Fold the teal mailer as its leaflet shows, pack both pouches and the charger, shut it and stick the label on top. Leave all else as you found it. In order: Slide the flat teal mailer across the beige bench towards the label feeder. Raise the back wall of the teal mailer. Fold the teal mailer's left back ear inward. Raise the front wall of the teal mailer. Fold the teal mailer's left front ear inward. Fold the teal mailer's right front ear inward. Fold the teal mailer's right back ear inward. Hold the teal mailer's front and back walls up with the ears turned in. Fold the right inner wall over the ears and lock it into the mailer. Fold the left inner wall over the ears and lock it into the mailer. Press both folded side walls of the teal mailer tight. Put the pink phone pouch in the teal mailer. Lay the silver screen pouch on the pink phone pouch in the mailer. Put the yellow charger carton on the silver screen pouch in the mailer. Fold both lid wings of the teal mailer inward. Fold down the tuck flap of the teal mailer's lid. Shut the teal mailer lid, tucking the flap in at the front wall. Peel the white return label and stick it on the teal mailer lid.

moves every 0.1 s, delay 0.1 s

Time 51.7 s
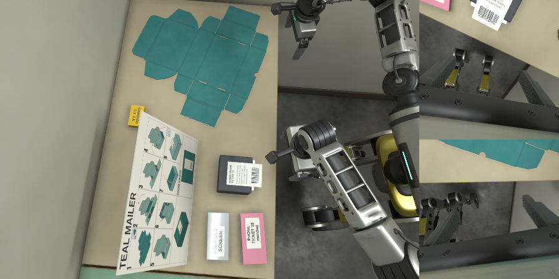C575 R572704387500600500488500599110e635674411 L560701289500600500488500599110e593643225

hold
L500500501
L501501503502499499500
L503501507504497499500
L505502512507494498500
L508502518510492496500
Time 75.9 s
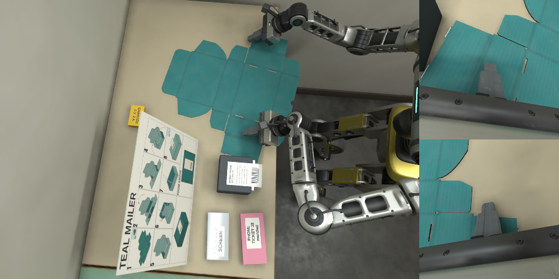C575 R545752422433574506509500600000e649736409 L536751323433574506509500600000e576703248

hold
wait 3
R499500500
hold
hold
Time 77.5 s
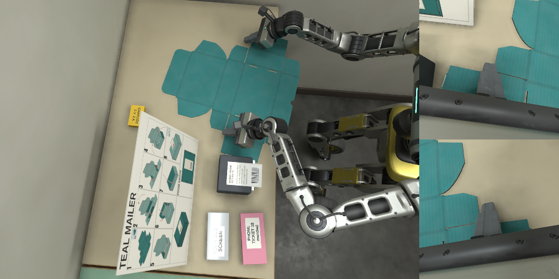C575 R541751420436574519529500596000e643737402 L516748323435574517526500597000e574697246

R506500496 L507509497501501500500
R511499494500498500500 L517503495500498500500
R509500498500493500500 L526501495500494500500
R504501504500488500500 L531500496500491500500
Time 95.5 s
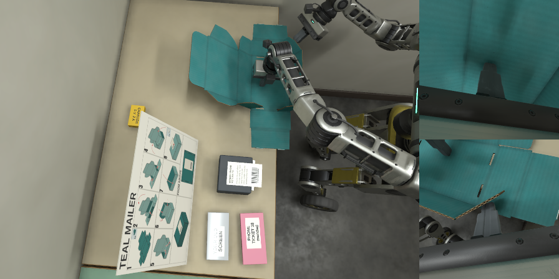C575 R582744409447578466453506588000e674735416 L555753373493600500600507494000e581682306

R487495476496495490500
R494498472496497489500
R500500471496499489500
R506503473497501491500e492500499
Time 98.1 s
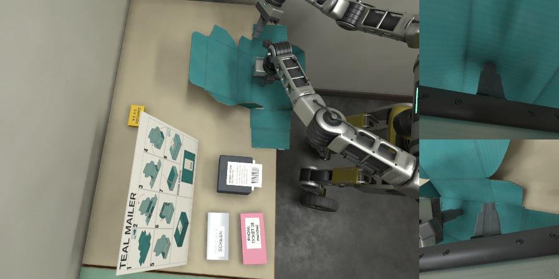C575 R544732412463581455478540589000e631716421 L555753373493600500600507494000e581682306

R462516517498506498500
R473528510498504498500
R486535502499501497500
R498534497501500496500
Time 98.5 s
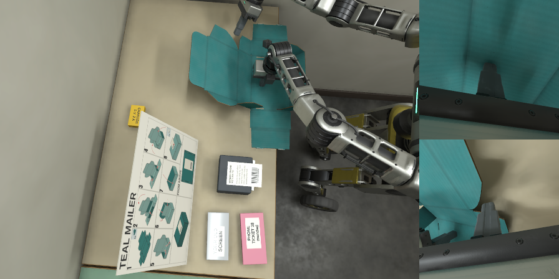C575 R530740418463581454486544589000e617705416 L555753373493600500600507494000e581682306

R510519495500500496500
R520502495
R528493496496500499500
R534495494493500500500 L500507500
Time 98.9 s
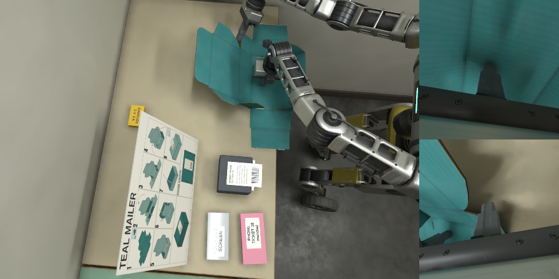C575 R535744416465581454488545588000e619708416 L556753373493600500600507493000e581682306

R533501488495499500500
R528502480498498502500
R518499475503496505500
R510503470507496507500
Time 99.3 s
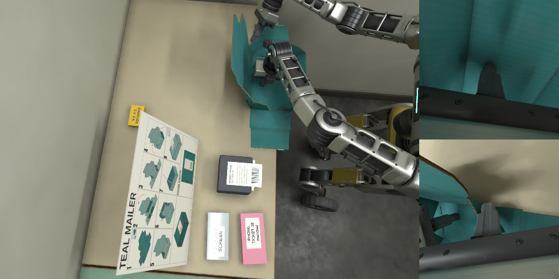C575 R548741411463578449485549586000e632719419 L556753373493600500600507493000e581682306

R500506467507498507500
R493506469505500505500
R488509471504501504500
R487510477504502503500
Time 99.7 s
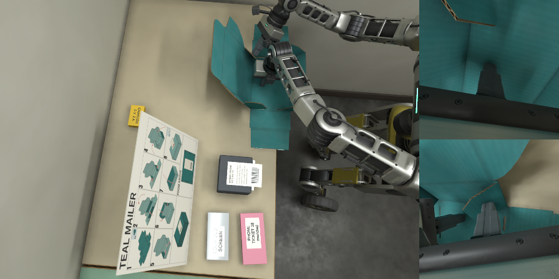C575 R547743398456579457480538590000e638726416 L556753373493600500600507493000e581682306

R496498491507502497500
R506483504510503491500
R510476511511505489500
R510477511511505488510
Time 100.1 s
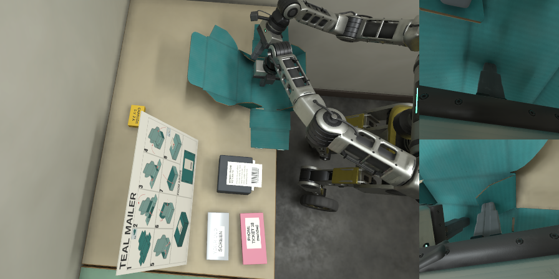C575 R547739395461586469486528595000e634725415 L556753373493600500600507493000e581682306

R508479511510503486508e480474508
R504483512508501485508e478469509
R499487512506500485500e477466506
R494491512504498484520e475465500
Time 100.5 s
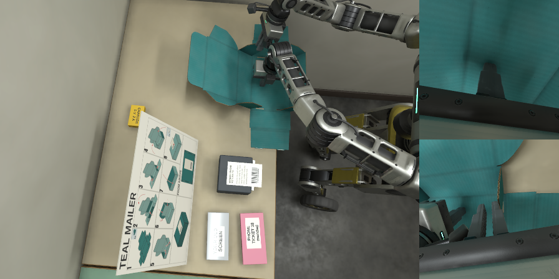C575 R550731400479596483494516599018e625714418 L556753373493600500600507493000e581682306

R491494512503497483500e473464495
R490495511502497483514e473463490
R490495512502498484500e473463484
R491495511502498485500e475462479
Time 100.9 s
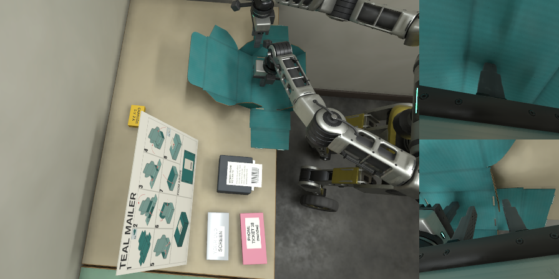C575 R546727405505599487494514599045e614698416 L556753373493600500600507493000e581682306

R495497508501499491500
R498499504501500497500
R499502502
R499502500500500500500
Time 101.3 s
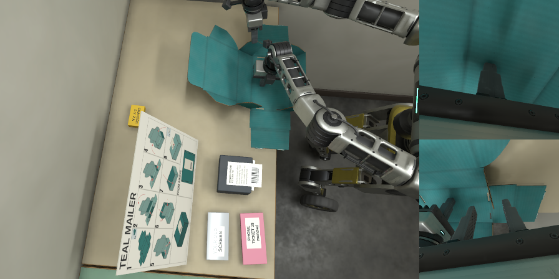C575 R545726407516598489494512599045e606687410 L556753373493600500600507493000e581682306

hold
hold
R500514500498500500495 L505489491500505502500
R501528499496500500491 L511471482499511505500e481470470
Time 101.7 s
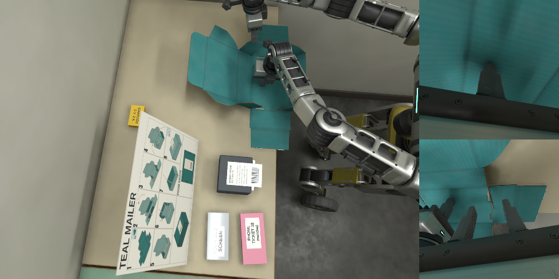C575 R545726407516598488494513599043e606687410 L556752373493600500599507492000e581682306

R502532498495500500500 L513458478499514506500e483462468
R503528498496500500464 L514457477498515506510e488465469
R502518499 L513464477496517509508e493468474
R500506500499500500500 L512472477494519512505e498468482
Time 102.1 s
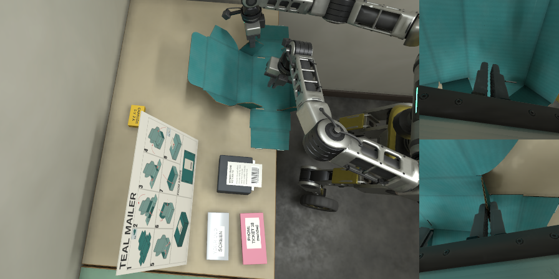C575 R546739406516597482494519598002e608693411 L562736363483598501594517471009e574668293

R500505500 L510482480493520514500
R500505500501500501500 L507489483492520515508
R503505499504502505500 L506493484492519515500
R507505497507504511500 L506494485492518515507
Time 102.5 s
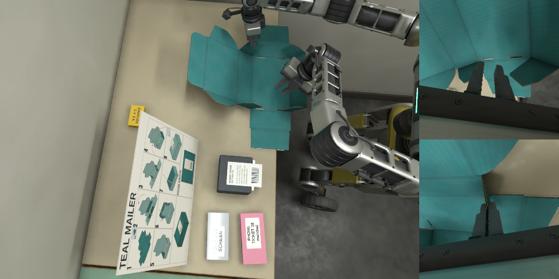C575 R546739406515597482494519598002e608694411 L566728354461592499575531441020e574657288

R509505497508506514500 L506494487492518515500
R510506497508506514500 L506495488491518515507
R510507497507507513500 L505497489490518516500
R510508497507507513500 L505498491489517517506
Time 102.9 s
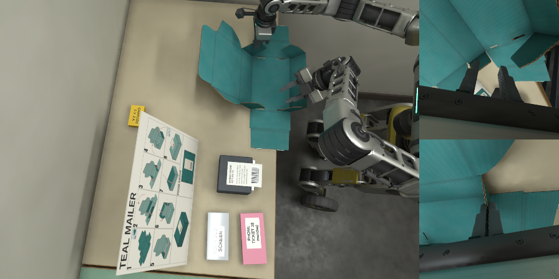C575 R549738405492599494500507600002e620703421 L569726348440580502547537420034e576650287

R511509497506505514500 L504501494488515518500
R511510498504504514500 L503503497488514518507
R508509499502502508500 L503504499487513518500e510505525
L502505499487513519507e509512525
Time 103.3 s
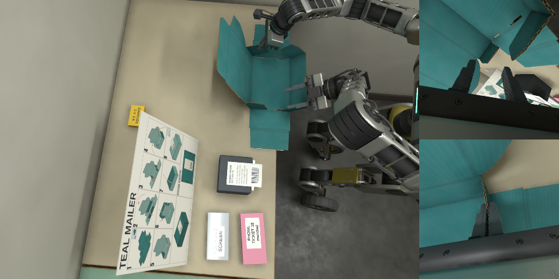C575 R553739403468595502507500600002e633709427 L570726346421561506516530406047e581646296

L502506499487513519500e506518523
L503505500487513518506e504522519
L503505501488512518500e502525516
L504505501488512518500e502526514
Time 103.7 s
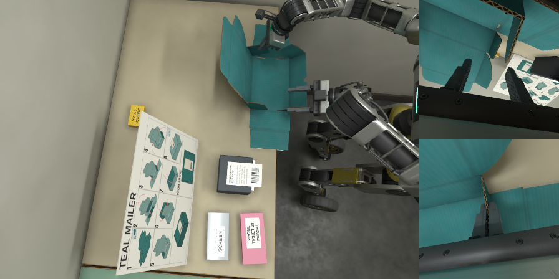C575 R553739403468595502507500600002e634710428 L572728345409538513491512401060e584653305

L503503501492508512500e502516509
hold
hold
hold
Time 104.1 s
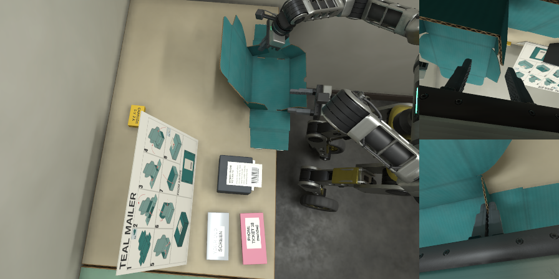C575 R553739403468595502507500600002e634710428 L573729346405526519480500402060e585660309

hold
hold
L499501500
hold
L499501500
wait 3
Re499509493
Re498519485
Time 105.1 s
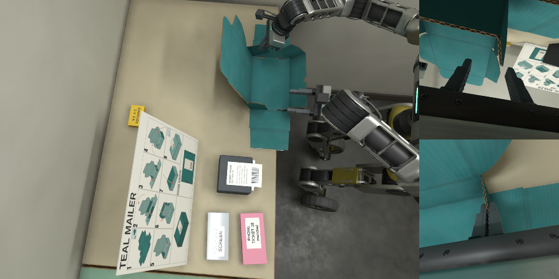C575 R553739403468595502507500600002e634710428 L573729346405526519481501402060e584660309

Re497525479
Re496525476
Re496524474
Re495522473
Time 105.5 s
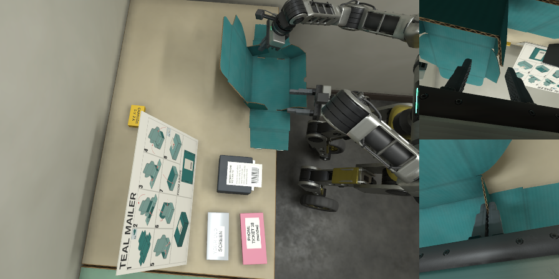C575 R553739403468595502508500600002e633719420 L573729346405527519481501402060e584660309

Re495520472
Re495517472
hold
hold
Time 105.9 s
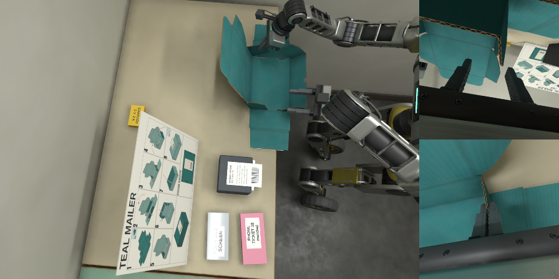C575 R553739403468595502508500600002e630727408 L573729345405526519481501402060e584660309

R504509500500500504500
R507511500501500511500
R508512500501500514500
R507512500501500514500
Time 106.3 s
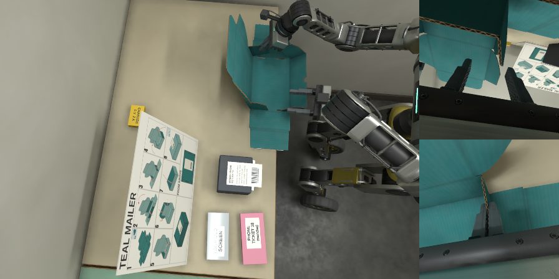C575 R555740403456590503507500600002e640733408 L573729346405526519481501402060e585660309

R506513500501500514500e535518494
R505513500501500513500
R503513500501501507500
R501513500
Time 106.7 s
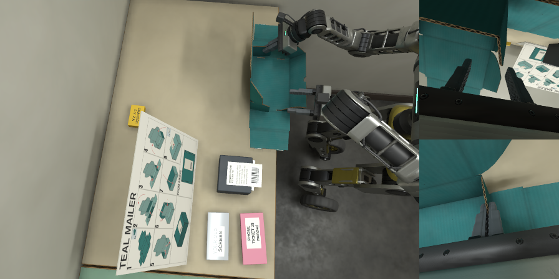C575 R558742403437578504507500600002e652739407 L573729346405526519481501402060e585660309

hold
hold
hold
hold
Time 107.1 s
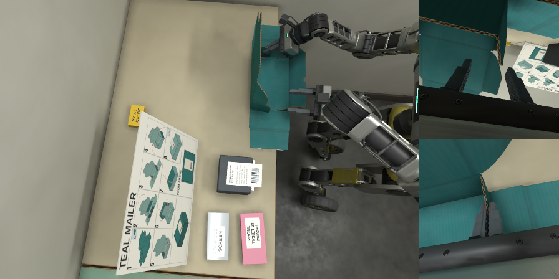C575 R558743403435576505508500600002e655740406 L573729345405526519481501402060e584660309

L498512501500500501500e497516500
L495523501e493526498
L490522501e491524493
L486515502499499498497e489516487
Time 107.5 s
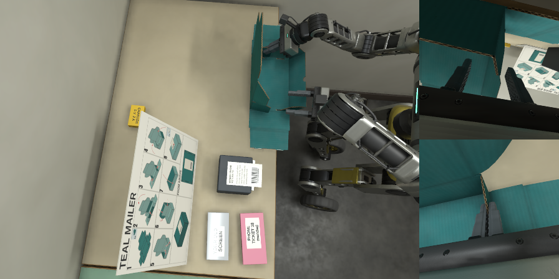C575 R558743403435576505508500600002e655739406 L572734346405526519481500402060e583667309

L483510500499496492497e486510479
L483505499499494488500e483504472
R499508500 L483504498498494486500e487500475
L482505499498494486494
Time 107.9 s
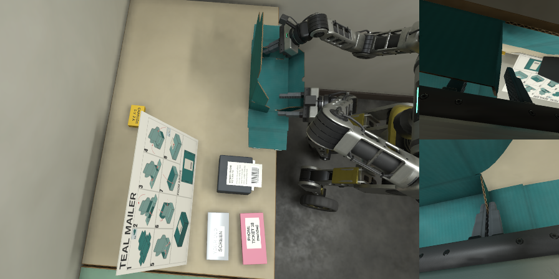C575 R558743403435576505508500600002e655739406 L566738346407535513486501401057e577672300

L482508502498496485500
L483509504499498486500
L489507503500499492474
hold
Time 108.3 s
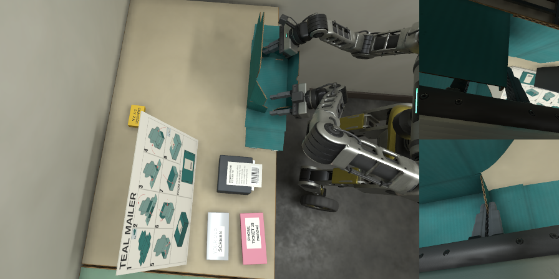C575 R558744403436576506508500600002e654740406 L559741346417556507492500400051e573670292

L498502501
hold
L499502501500500500475
hold
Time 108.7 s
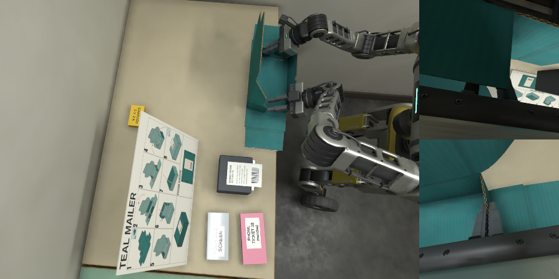C575 R558744403435576506508500600002e654740406 L558741346419558507492501400025e573669291

hold
R500506497499498497500
hold
hold
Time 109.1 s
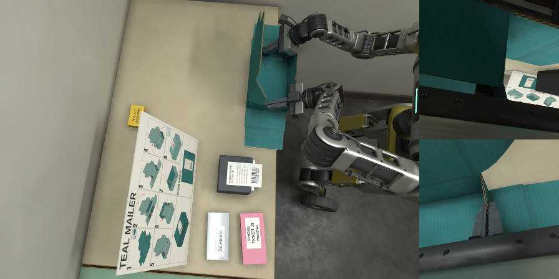C575 R558744404436576506509500600002e654740406 L558742346419558508491501400002e573669290

hold
hold
L497504501499499496500
L495507501498499492500
L495510502498499489500
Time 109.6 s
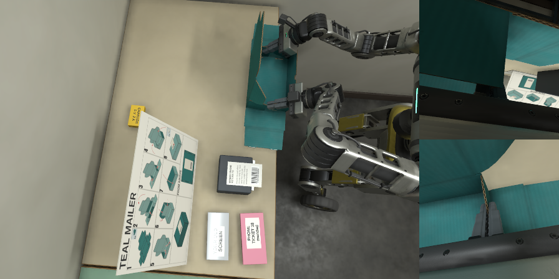C575 R558744404436576506509500600002e654740406 L558741346420560507491501400003e573669290

L495513502498499487500
L495516502498499485500
L495519502497498484500
L495518501497498487500
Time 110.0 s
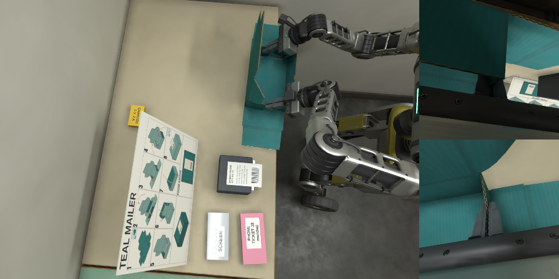C575 R558744404436576507510499599002e654740406 L557742347427568508490501401003e571668286

hold
hold
hold
L498506501499499498528
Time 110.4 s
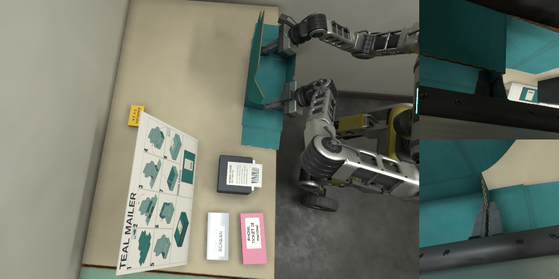C575 R558744404436576507510499600002e654740406 L557743346432573507490501400003e571668284

L500501500500500500500
L500498500
L501496500500500501504
L503494500501501506500
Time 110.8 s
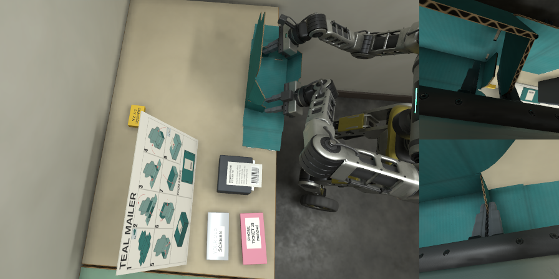C575 R558744404436576505508500600002e654740406 L557743347432573508490501401035e571668284

L506490500502503512505
L508488500502504515500
L507488500502504515505
L507487500502503515500
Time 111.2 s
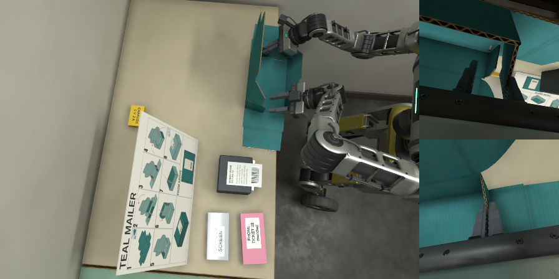C575 R558744404436577505508500600002e654740406 L560738346419557514484502401045e572667288

L507487500502503515506
L508489500502504515500
L508493499502504514509
L510503499502504513500
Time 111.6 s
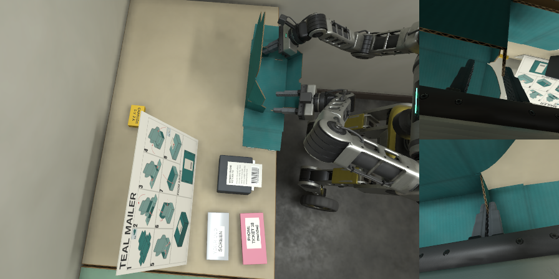C575 R558744404436577505508500600002e654740406 L563733346410539520479501402060e574667293

L511512499502505511500
L507510499
hold
hold
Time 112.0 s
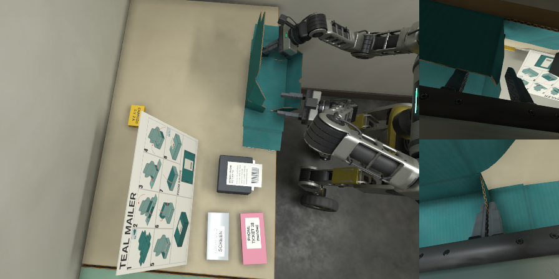C575 R558744404436577505508500600002e654740406 L566736346407527526474501404060e576672299

L492506499499498497500e499497498
L484511498498495494497
L482511498498493491500
L484509499498493488493
